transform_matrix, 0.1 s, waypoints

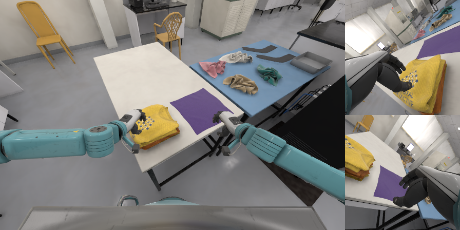R 415 -194 982, 30 10 -95, 94 14 31, 39, tips 15 20 124, 21 74 125, 4 74 125. L 424 136 983, 29 -12 -95, -93 19 -31, 39, tips 15 -20 124, 21 -73 125, 4 -74 125. Base. Head 0 52. Camera 115 0 1447, 62 0 -79, 0 -100 0
right matrix: -0.161 0.941 0.297 0.415 0.986 0.138 0.096 -0.194 0.049 0.309 -0.950 0.982; gripper: 0.039; thumb: 0.015 0.020 0.124; index: 0.021 0.074 0.125; middle: 0.004 0.074 0.125
left matrix: -0.220 -0.930 0.295 0.424 -0.974 0.192 -0.122 0.136 0.057 -0.314 -0.948 0.983; gripper: 0.039; thumb: 0.015 -0.020 0.124; index: 0.021 -0.073 0.125; middle: 0.004 -0.074 0.125
base: 0.000 0.000 0.000
head: 0.000 0.906

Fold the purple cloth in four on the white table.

right matrix: -0.162 0.941 0.298 0.415 0.986 0.139 0.097 -0.194 0.050 0.309 -0.950 0.982; index: 0.021 0.075 0.125; middle: 0.004 0.073 0.125
left matrix: -0.220 -0.930 0.294 0.424 -0.974 0.192 -0.121 0.137 0.056 -0.313 -0.948 0.982; gripper: 0.038; index: 0.021 -0.074 0.125; middle: 0.004 -0.073 0.126
base: 0.020 -0.058 0.070
head: -0.002 0.906
